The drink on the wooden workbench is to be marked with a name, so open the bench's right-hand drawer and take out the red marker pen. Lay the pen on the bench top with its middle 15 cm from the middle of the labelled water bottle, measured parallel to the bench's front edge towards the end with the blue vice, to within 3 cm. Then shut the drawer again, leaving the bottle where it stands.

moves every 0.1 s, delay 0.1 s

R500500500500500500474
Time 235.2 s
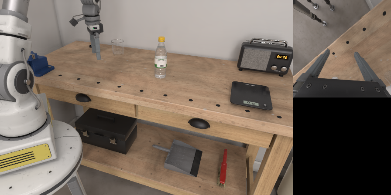C531 R442598498500600500459500591080e422492426

R505503497502501500500
R512508491506502500500
R522515484511504500500
R529520478515505501500
R535523475517506501500
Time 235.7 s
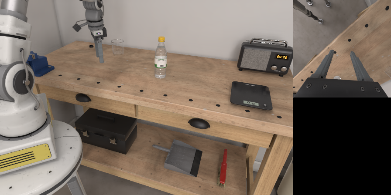C531 R448602494500599511462490592054e424490422

R536523474518506501500
R533521476517506501500
R529519479514505500500e530501481
R526516482512504500500e533504481
R523515484511504500500e539507477
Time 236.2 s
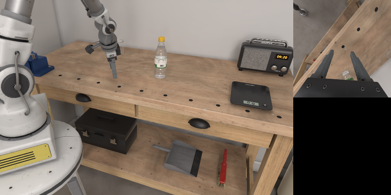C531 R464613482501593538471464589054e437488411

R521513485510503500500e546510471
R518512487508503500500
R517511487508503501500
R518511486509503501500
R522512484511503500500
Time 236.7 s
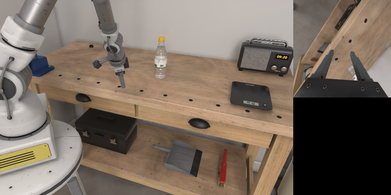C531 R474619474503586552477450584054e459494396

R526513483513504500500
R530515480514505501500
R533518476516506501500
R536521474518506500500
R539522472519507500500
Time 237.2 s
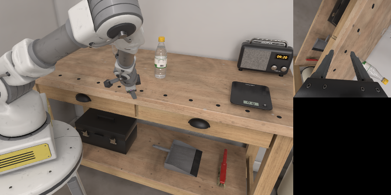C531 R488627464508571570484432571054e486522359

R538522472519507501500
R539523472519507501500
R540524474518506501500
R541524476518506500500
R543525477518506501500
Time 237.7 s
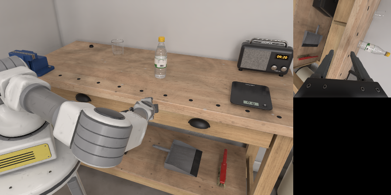C531 R508639451516545588491412547054e481567323

R544525480518507501500
R545525483518507501500e476566501
R546525487517506500500e483560513
R547526491516506500500e492552523
R546528497515506501500e504542533
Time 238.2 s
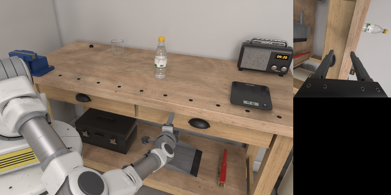C531 R531651441525516595495402518054e468602318

R546528501514506501500e519524541
R547527504514505501500e532510552
R545522509512505500500e535504559
R539514521509504500500e531501561
R529506530505503500500e523501554
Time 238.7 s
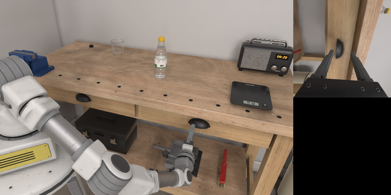C531 R554664443533494594497400494054e478614341

R519501532e515500540
R512498526e509498527
R509497521e508496521
R507498516e506495517
Re503497509
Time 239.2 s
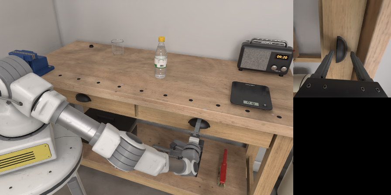C531 R562664457534491593497400491054e486614361

hold
R500500500
hold
R500500501500500500460
R500499500500500500460
R500500500500500500460
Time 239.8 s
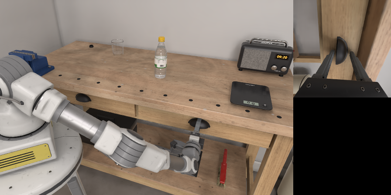C531 R562664458535491593497400492043e487613363

R500500500500500500464
R500500499
R497500492
R493500481e501491483
R488500467e502484473
R484500455e500482464
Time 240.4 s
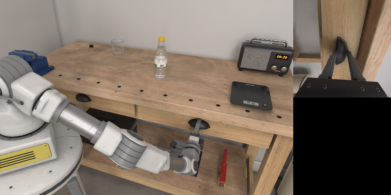C531 R562664456535491593497400492033e487612361

R482500450e494485459
R482500451e491489461
R483500453
R483500453
R483500453
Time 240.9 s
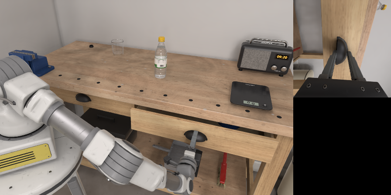C531 R553664434535491593497400492033e484605343

R483500452
R483500452
R483500452
R483500452
R483500452
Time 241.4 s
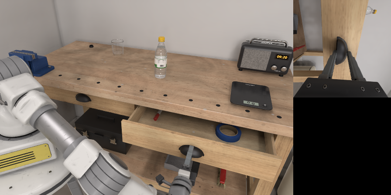C531 R545664411535491593497400492033e478601328

R484500453
R485500456
R487500463
R491500473
R495500485
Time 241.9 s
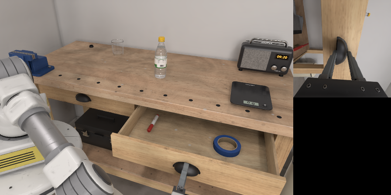C531 R536664389534491593497400492033e470598318

hold
hold
hold
R501500499500501500516
hold
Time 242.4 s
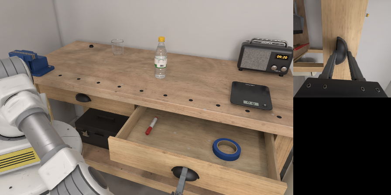C531 R535664385534491593497400491033e469598316

hold
hold
R498501497499499500500
R494502486498499499500
R489499477496498497500
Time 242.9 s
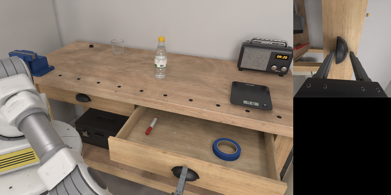C531 R535665384534492594497400492049e469597316

R484490475492496494500
R482480482489493491500
R483471494487492489500
R484466504486492488500
R485463509485492488500
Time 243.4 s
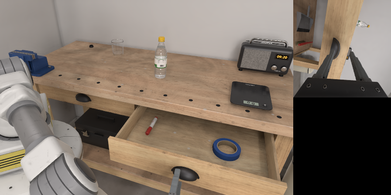C531 R527656376526504597483402508049e466584309

R486465510486491489500
R487467512486491489500
R486471515486491488500
R486476518486491488500
R487482523486491489500
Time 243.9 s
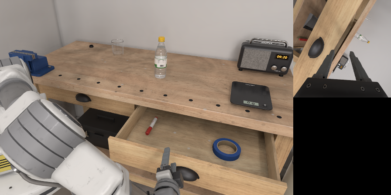C531 R520639382515524596461412528049e465555308

R488487529485492489500
R488492534485492488500
R488498538486492488500
R488503542486492489500
R488506544486492489500
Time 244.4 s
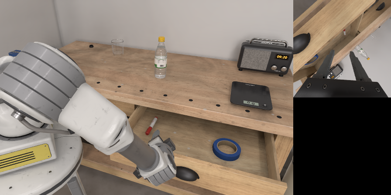C531 R514635399509546588440432541049e466537314

R488507545485492489500
R489507544485492489500
R489507545485492488500
R489507544486492488500
R490509545486492489500
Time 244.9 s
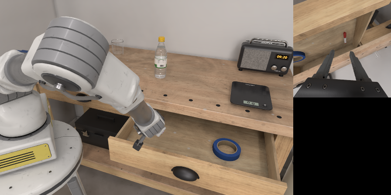C531 R508639422508566575422457546049e474532325

R491512546485492489500
R493518546485492488500
R495526545486492488500e531515550
R498532542487493489500
R499537538489494491500
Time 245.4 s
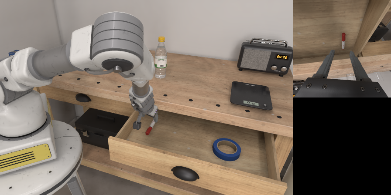C531 R504648445513580558410485541049e488534347

R501535532491495493500
R502529523493497495500
R502518515495498496500e508515524
R500509506e504509508
hold
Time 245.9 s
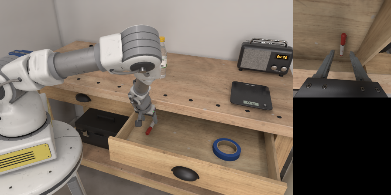C531 R505662458518586548407500536049e497544369

hold
hold
R502508505
R504516510
R505524513
R505525513
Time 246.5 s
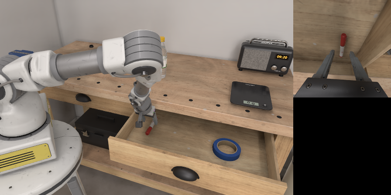C531 R505666460518586548407500536049e498548371

R503522512
R503517510
R502509505
R501503501500501500500
Re500504497
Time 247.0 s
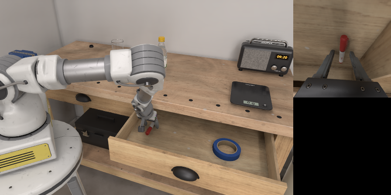C531 R507675465518586548407500536049e500557377

hold
hold
hold
R500500500500500500460
R500500500500500500460
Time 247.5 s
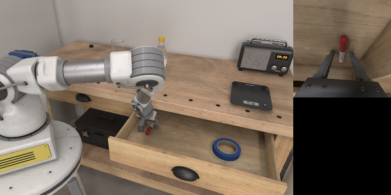C531 R507675465519586548407500536049e500558376

R500500500500500500460
R500500500500500500468
hold
hold
R499495497
R496485491
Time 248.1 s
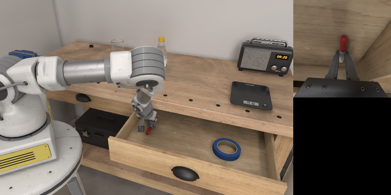C531 R507675465519586548407500536016e500558376

R493474481
R490466472
R487463465e488463464
R485462461
R484461464
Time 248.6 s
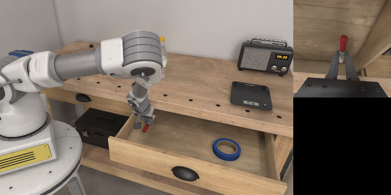C531 R503662454519586548407500536016e497545366

R483457471
R482451484e471446489
R483449497
R483450512
R483454525
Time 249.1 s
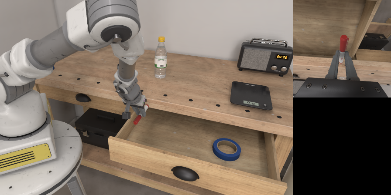C531 R495639442519586548407500537016e484520356

R485465538
R489478548e488480545
R492490554500499500500e498495546
R493495557
R494498557
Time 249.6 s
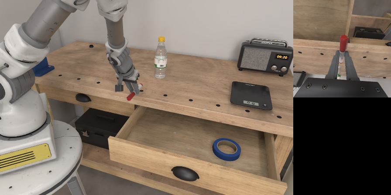C531 R488624462518586548407500536016e473503377

R494499557e502509546
R495501557e503513543
R495502557
R496503557
R496504557501499500500
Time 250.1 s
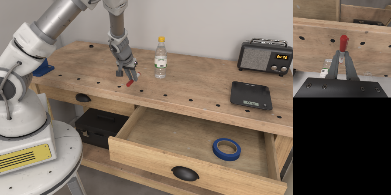C531 R485624491518586548407500536016e474507401

R498505556
R498507557
R498507556
R499508554
R500507545
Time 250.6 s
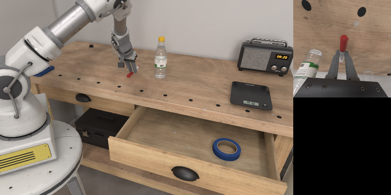C531 R483627520517586548406499535016e475521421

R500505533
R500502521
hold
hold
hold
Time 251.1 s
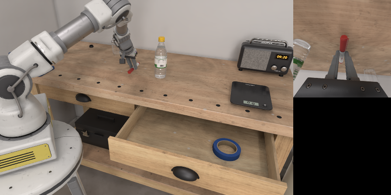C531 R483629535517586548406500535016e475532431

hold
R501507502
R502513504
R502517505
R501514505
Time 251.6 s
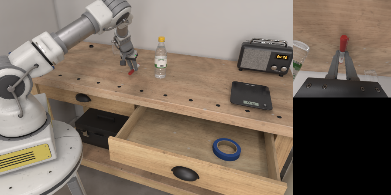C531 R484633536518586548406500535016e475533432

R501508503
hold
R500501499
hold
hold
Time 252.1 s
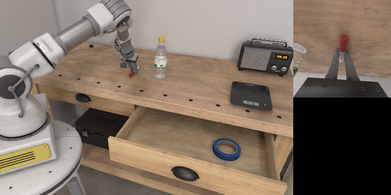C531 R484635537518586549406500535016e475536433

R500501500500500500516
hold
hold
hold
R499493498
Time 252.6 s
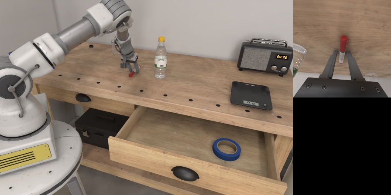C531 R484636537518586549406500535032e475536433

R498482495
R497472486
R496468473
R495474459
R495486449
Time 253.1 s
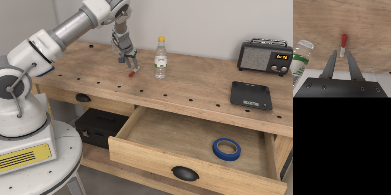C531 R482625529518585549406500535032e475527427

R496496443
R497500441499500500500e496470466
R499500441e496474465
R502501441499500501500e496477464
R505501441498500501500e495480464
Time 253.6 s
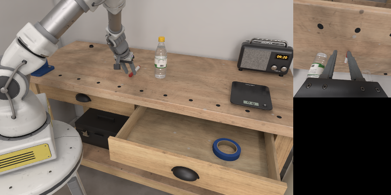C531 R481622500518586549406500535032e472510410

R509502442498500501500e496482464
R512502443497500501500e495484465
R516503443497500501500e492485468
R517503450497500501500e489486476
R517503457497500501500
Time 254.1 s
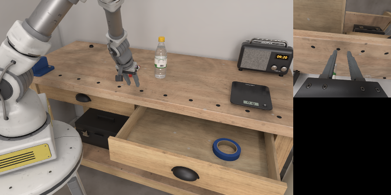C531 R487623471517587545406500535032e470501391

R515503463497500501500e480484502
R517504462497500501500e473483517
R520503456497500501500e475485517
R523503449497500501500e484491507
R524504446497501501500
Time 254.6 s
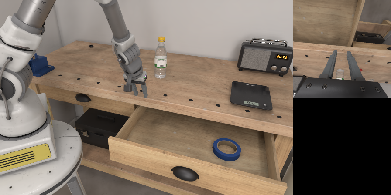C531 R496624450515590541406500535032e459493392

R524506446496500501500
R524506446496500501500
R524507446496500502500
R524508446496500502500
R524508447496500501500
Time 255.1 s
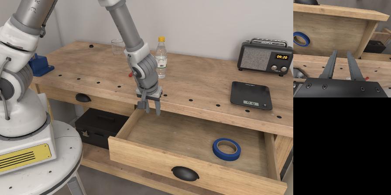C531 R508627422513592536406500535032e460493388

R524508447497501501500
R524509447497500501500e515510489
R524509447496500501500
R523510448496500501500
R524511447496500501500
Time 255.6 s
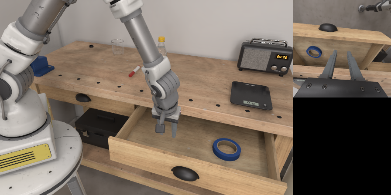C531 R520631395511595530406500535032e468498381

R522517450497500501500
R519527456
R514539465
R508549478e528537479
R504554490e527540481
